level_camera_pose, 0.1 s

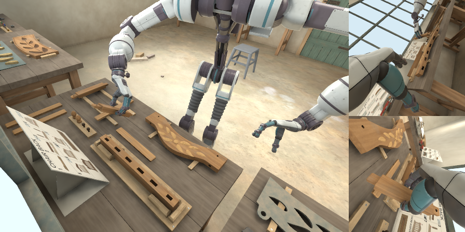R -257 617 751, -41 76 -50, 75 -3 -66, 37, tips 21 29 153, 34 86 155, 9 87 154. L 502 659 618, -56 64 -52, 80 58 -16, 119, tips 21 14 152, 33 -129 154, 9 -130 154. Base. Camera 1465, 5 65 76, 100 -7 0
R436654438459576450575497434037t500500500i500500500m500500500 L625665405444564448580558484119t500500500i500500500m500500500 B500500500

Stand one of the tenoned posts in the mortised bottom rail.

R436650431451564441575496434023t506540486i497478493m499482493 Li499500500m499500500
